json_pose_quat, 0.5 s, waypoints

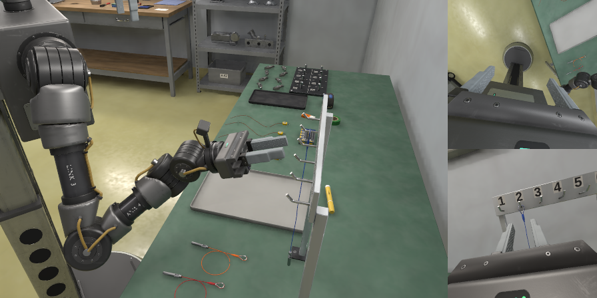R 391 -610 372, 61 -71 35, -76 -66 0, 34. L 316 -7 530, 0 0 -100, 0 -100 0, 110. Camera 3 -1015 735, 45 70 -55, 84 -54 0
{"right": {"position": [0.391, -0.610, 0.372], "rotation": [0.341, 0.519, -0.237, 0.747], "gripper": 0.034}, "left": {"position": [0.316, -0.007, 0.530], "rotation": [0.000, 1.000, 0.000, 0.000], "gripper": 0.110}}

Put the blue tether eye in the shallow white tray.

{"right": {"position": [0.412, -0.639, 0.382], "rotation": [0.341, 0.519, -0.238, 0.747], "gripper": 0.021}, "left": {"position": [0.317, -0.007, 0.530]}}
